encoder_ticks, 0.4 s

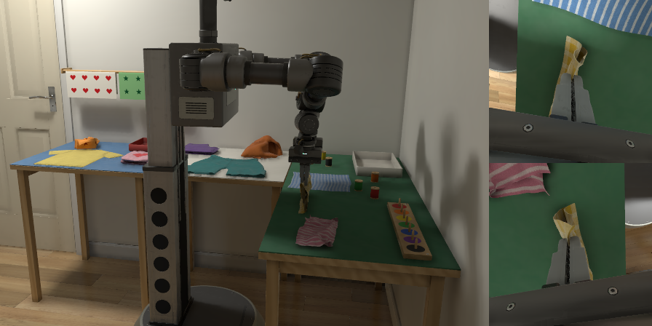R joints 91 9 -114 115 -68 -9 107, 404 -83 869, 0 0 -100, -100 5 0, 2. L joints 91 12 -115 115 -67 -8 97, 413 102 869, 0 1 -100, 100 -5 0, 2. Torso joints 766. Base. Camera 398 -1638 1332, -13 96 -25, 99 13 1
3087,2150,749,3352,1278,1950,3263,2,3088,2186,744,3353,1281,1951,3156,2,766,0,0,2048

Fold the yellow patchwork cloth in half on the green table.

3072,2152,726,3277,1307,1957,3189,0,3067,2186,734,3275,1299,1956,3084,0,764,0,0,2048
